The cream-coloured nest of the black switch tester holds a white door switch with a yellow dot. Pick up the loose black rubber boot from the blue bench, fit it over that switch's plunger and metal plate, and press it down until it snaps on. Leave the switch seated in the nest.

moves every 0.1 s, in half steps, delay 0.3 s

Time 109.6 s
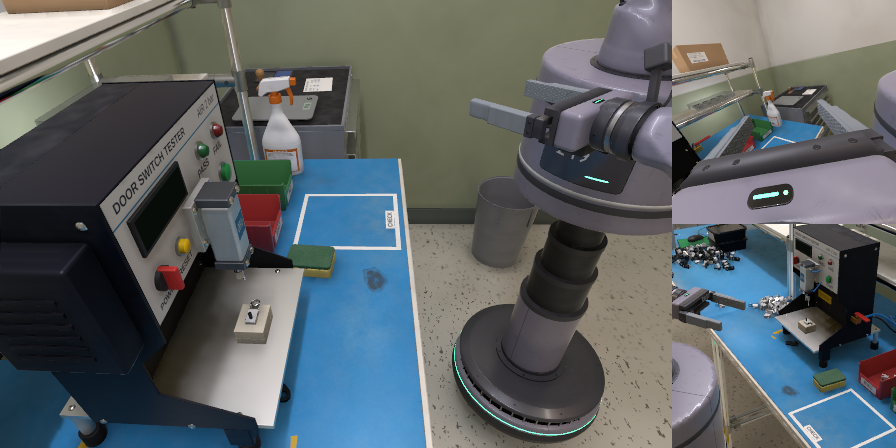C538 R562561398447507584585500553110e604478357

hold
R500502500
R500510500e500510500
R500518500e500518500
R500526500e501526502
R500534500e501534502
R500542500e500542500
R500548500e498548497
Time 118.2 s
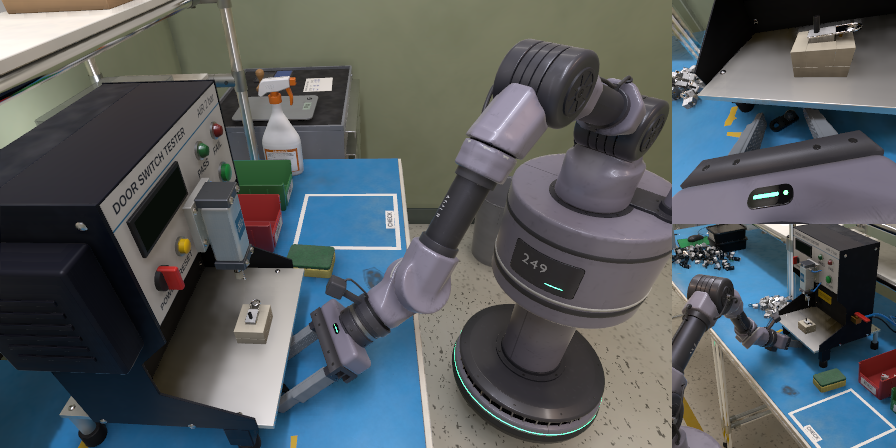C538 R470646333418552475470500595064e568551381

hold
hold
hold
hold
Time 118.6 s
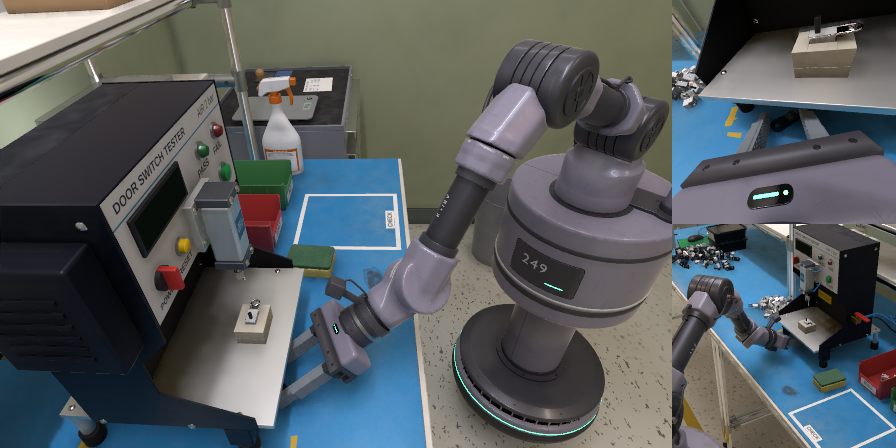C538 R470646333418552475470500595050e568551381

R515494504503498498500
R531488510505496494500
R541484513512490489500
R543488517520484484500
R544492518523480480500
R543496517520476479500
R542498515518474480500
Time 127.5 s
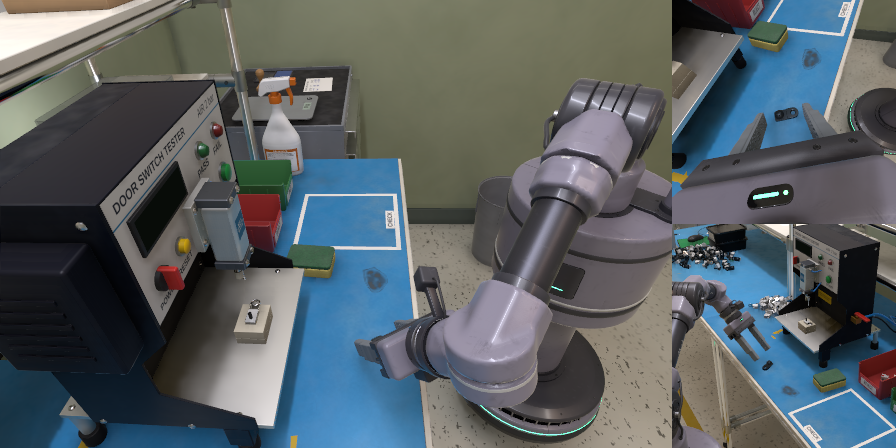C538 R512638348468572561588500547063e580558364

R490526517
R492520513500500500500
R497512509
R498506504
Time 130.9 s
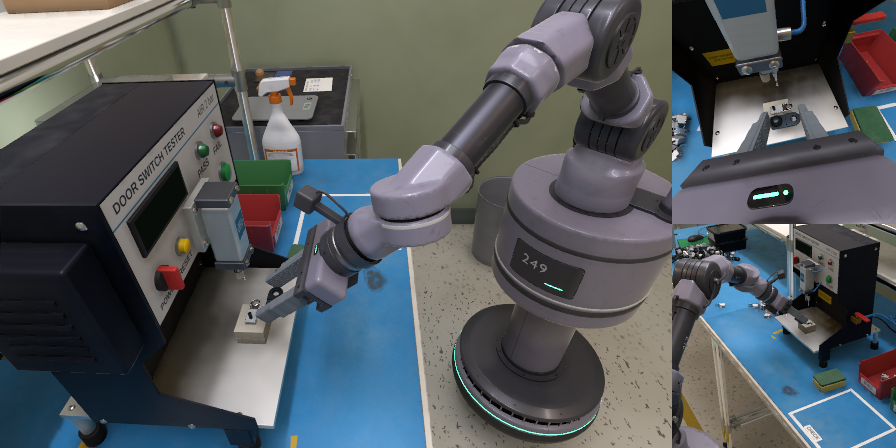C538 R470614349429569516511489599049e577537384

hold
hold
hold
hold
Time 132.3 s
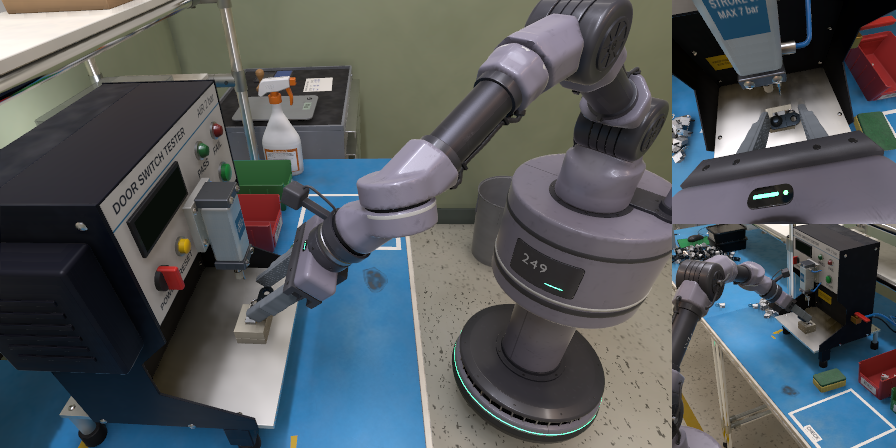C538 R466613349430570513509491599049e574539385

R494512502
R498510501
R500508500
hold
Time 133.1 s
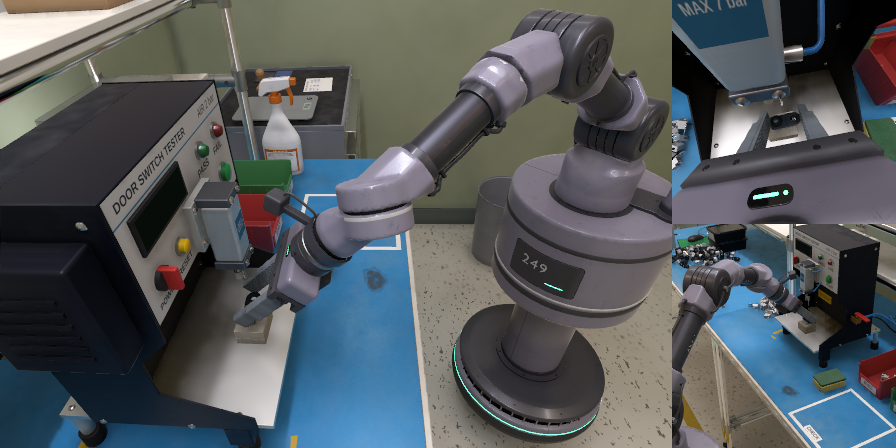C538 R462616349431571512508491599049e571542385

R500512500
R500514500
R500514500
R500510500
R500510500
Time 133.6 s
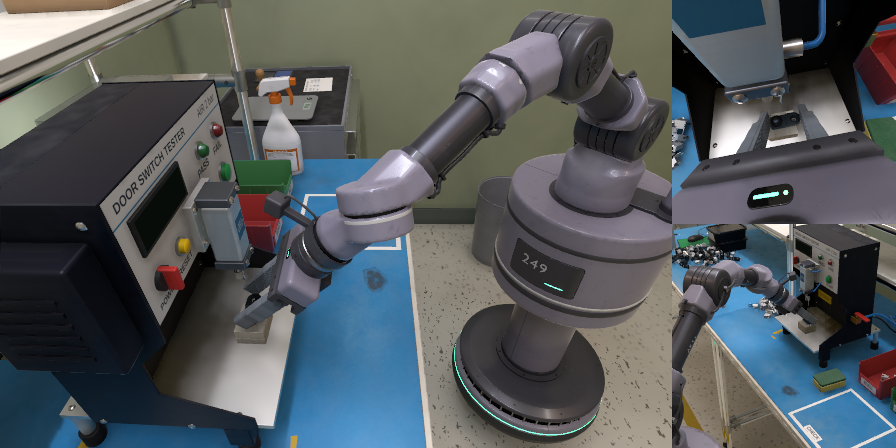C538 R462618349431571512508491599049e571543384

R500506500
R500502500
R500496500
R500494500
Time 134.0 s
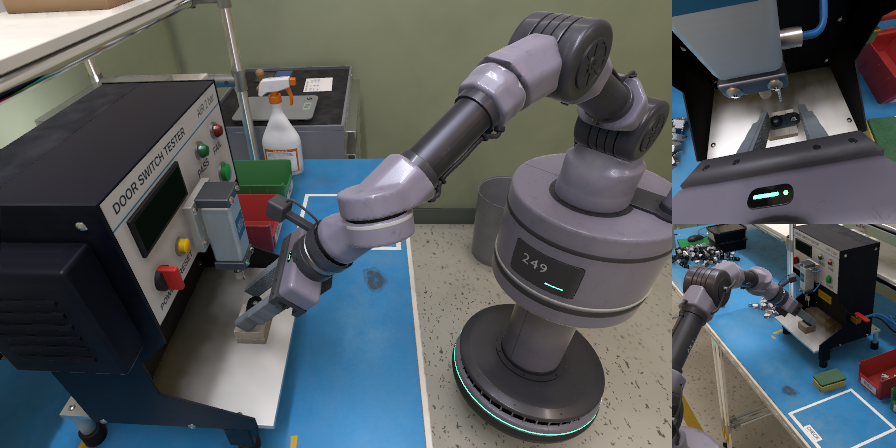C538 R462619349430571511508492599049e571543384

R500494500
R500496500
hold
hold
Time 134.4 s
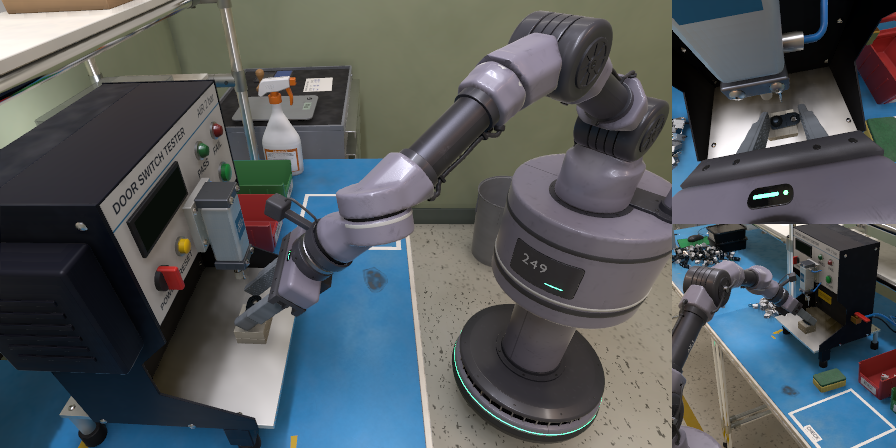C538 R462618349431571512508491599049e571543384

hold
R500504500
R500508500500500500514
hold
R500502500
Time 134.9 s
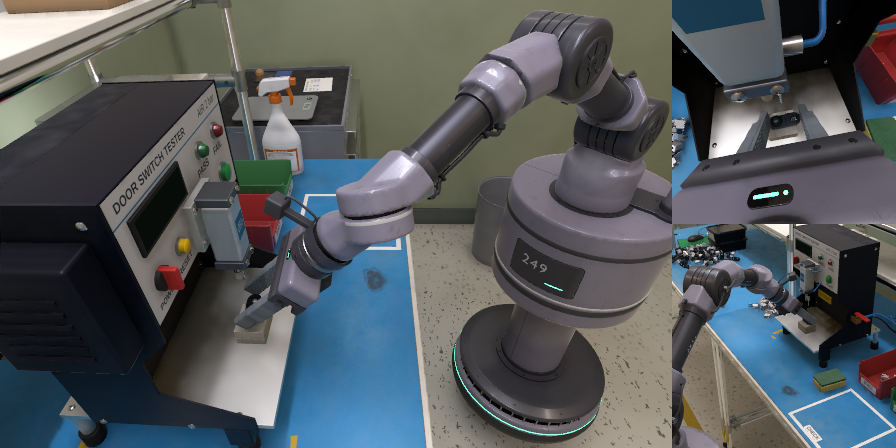C538 R462618349431571512508491599049e571543384

hold
R500502500
hold
R502500499
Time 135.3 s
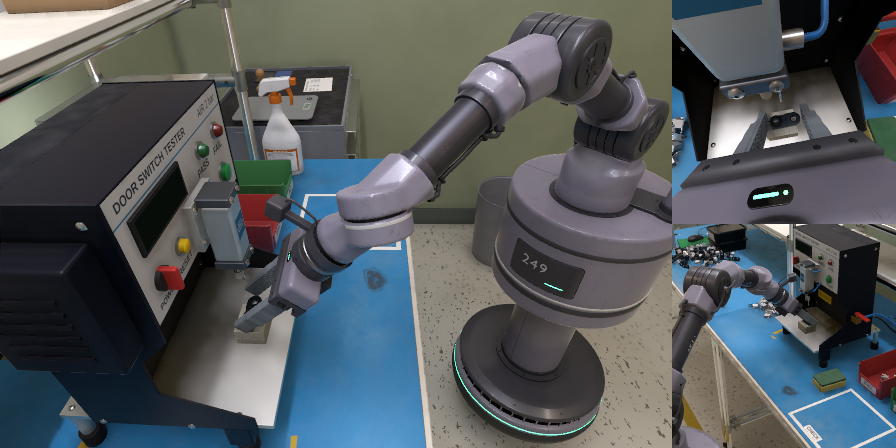C538 R463619349431571512508491599063e571543384

R511490498
R524476496
R540456495
R550444492
R556438491
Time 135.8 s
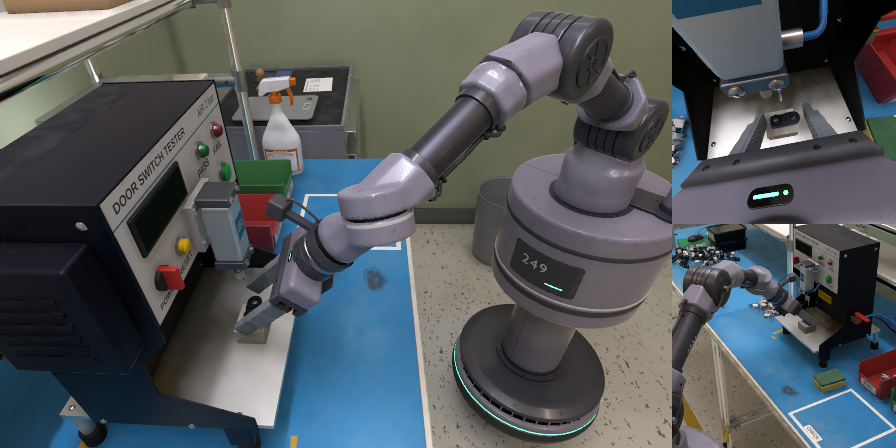C538 R465616348430571512508491599063e573540385

R556438491
R546450493
R534466496
R518482498
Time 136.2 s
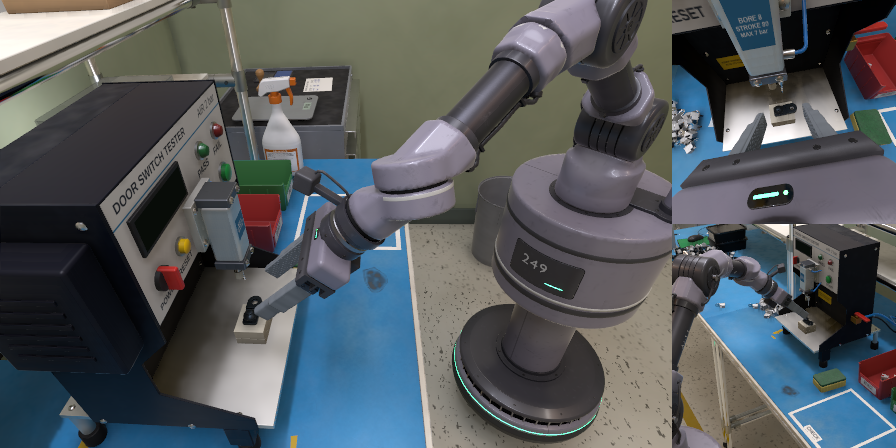C538 R475605347430571511507491599063e582529387

R509490499
hold
hold
hold
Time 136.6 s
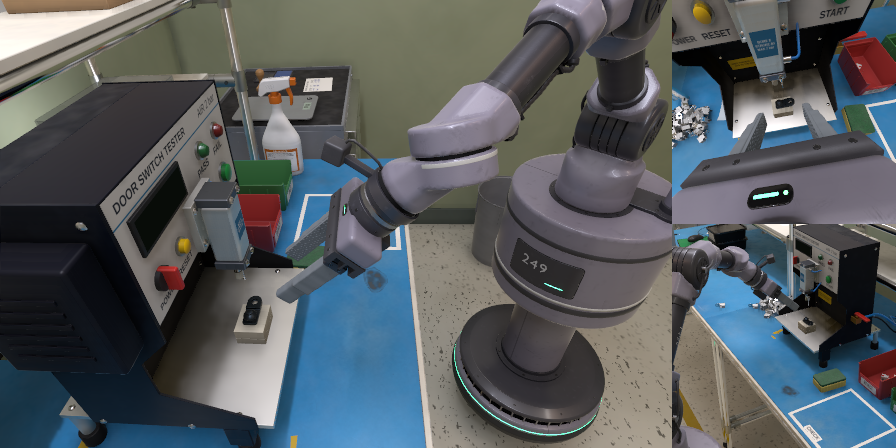C538 R481599346430571512508491599063e586525388

hold
hold
hold
hold
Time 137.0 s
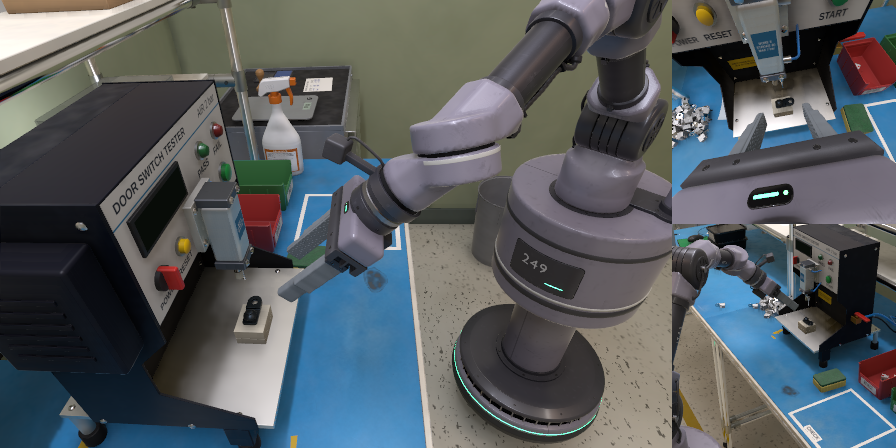C538 R482598346431571512508491599063e586525388

hold
hold
hold
hold
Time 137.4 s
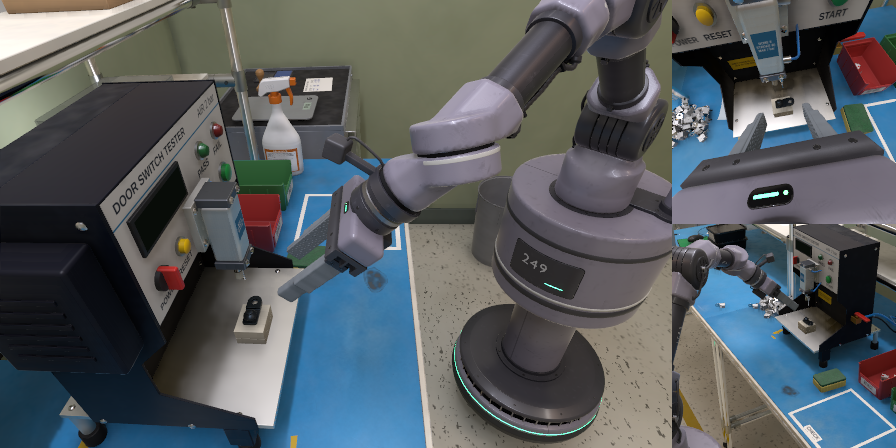C538 R481598346431571512508491599063e586525388

hold
hold
hold
hold
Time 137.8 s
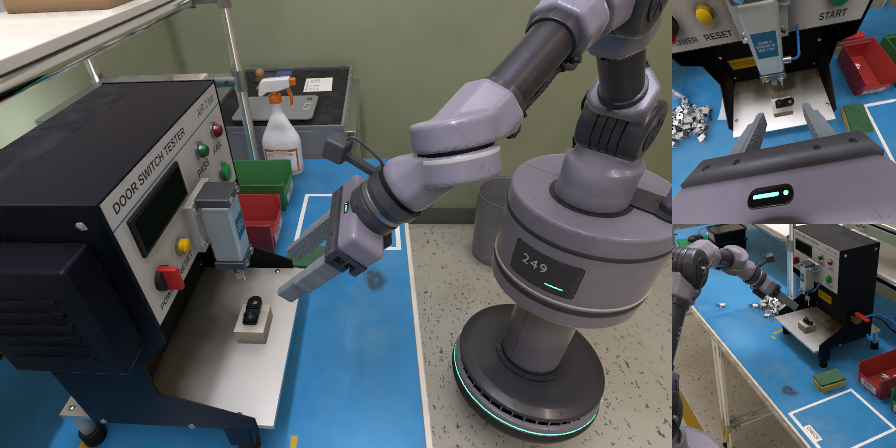C538 R481598346431571512508491599063e586525388

done
